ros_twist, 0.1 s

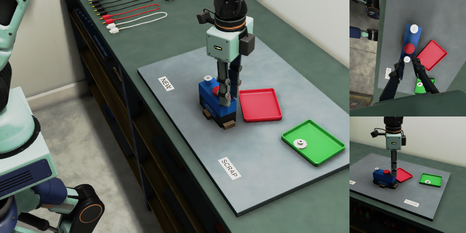R 519 -150 114, 0 0 -100, 90 44 0, 26. Base. Camera 78 -808 761, 31 68 -67, 88 -47 -7

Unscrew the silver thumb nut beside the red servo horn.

twist: {linear: {x: -0.011, y: -0.006, z: 0.002}, angular: {x: 0.00, y: 0.00, z: -2.17}}
gripper: {position: 0.026}
cmd_vel: {linear: {x: 0.000, y: 0.000}, angular: {z: 0.00}}
